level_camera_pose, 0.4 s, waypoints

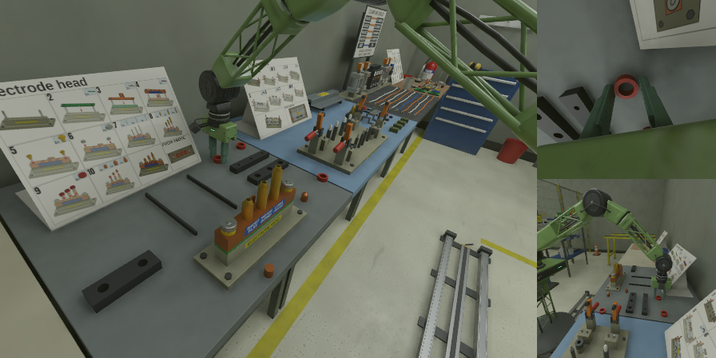R -117 440 755, 0 100 0, -79 0 62, 41. Base. Camera 446, 7 55 83, 99 -12 0
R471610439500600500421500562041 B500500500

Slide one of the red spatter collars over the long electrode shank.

R471610438500600500421500562001
